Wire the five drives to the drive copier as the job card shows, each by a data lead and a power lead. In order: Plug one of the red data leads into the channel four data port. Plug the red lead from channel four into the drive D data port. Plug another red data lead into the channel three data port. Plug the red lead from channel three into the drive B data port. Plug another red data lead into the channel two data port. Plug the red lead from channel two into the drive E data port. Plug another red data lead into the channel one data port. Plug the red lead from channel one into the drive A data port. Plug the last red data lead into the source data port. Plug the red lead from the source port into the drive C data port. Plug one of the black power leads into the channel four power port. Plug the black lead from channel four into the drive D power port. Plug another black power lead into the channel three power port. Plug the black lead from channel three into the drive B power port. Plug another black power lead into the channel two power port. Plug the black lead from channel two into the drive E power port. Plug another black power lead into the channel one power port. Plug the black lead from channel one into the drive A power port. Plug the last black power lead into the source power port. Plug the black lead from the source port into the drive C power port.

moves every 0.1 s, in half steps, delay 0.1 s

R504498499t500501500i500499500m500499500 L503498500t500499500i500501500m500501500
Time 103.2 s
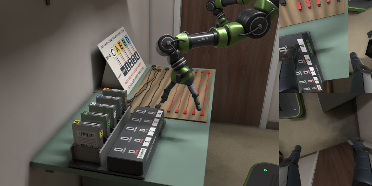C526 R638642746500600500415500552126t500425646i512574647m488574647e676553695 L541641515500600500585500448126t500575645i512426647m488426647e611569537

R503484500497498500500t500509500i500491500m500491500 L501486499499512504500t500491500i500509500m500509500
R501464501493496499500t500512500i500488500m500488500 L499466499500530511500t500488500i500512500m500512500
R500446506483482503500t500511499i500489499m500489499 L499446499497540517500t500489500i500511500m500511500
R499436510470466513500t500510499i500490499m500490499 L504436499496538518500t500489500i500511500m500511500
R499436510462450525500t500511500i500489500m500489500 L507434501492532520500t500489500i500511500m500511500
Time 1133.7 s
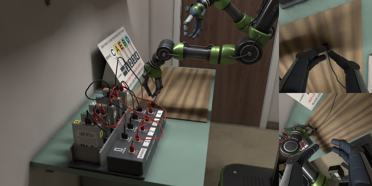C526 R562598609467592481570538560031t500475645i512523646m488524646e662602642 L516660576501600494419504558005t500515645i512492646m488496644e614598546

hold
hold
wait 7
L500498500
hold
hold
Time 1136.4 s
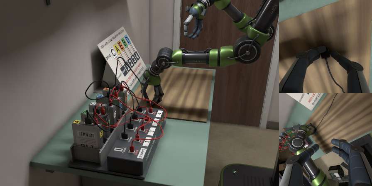C526 R562598609467592481570538560031t500475645i512523646m488524646e662602642 L515669575501600494419504558020t500522645i512492647m488479647e611597546

Li500496502
hold
hold
Li500496502
Lt500493500i500495501m500505500
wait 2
Lt500497500i500497501m500503499
Lt500496500i500498501m500505499
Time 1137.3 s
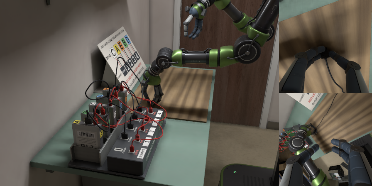C526 R562598609467592481570538560031t500475645i512523646m488524646e662602642 L515669575501600494419504558014t500517646i512490647m488482647e611597546

Lt500495499i500500501m500507498
Lt500494498i500502501m500509498
Lt500493497i500503501m500510497
Li500504500m500511497
L504504501
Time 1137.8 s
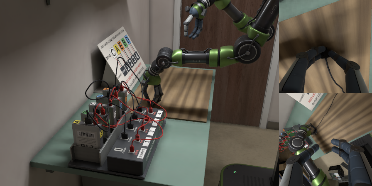C526 R562598609467592481570538560031t500475645i512523646m488524646e662602642 L515669575501600494419504558013t500517646i512491647m488483647e612597546

hold
hold
L504498501
L504492501
L503486500
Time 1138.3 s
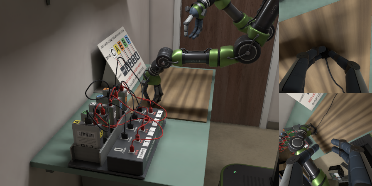C526 R562598609467592481570538560031t500475645i512523646m488524646e662602642 L516669575501600494419504558012t500517646i512492648m488483647e611597546

L503480500t500499500i500499499m500501499
L503474500t500498499i500497498m500501498
L503470500t500497499i500495498m500503497
L503466500t500496499i500497500m500505497
L500464500t500495498i500499501m500507497
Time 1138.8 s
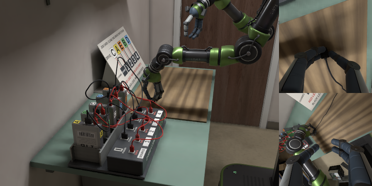C526 R562598609467592481570538560031t500475645i512523646m488524646e662602642 L516664575501600494419504558014t500517646i512490645m488482646e613597546

L500466500i500501502m500509498
L500466500
L503476500
hold
L503494500
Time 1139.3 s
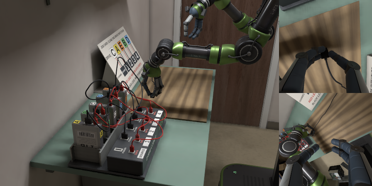C526 R562598609467592481570538560031t500475645i512523646m488524646e662602642 L516659575501600494419504558013t500516645i512491647m488482646e613598546

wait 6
L503498500
hold
hold
hold
hold
L503460503
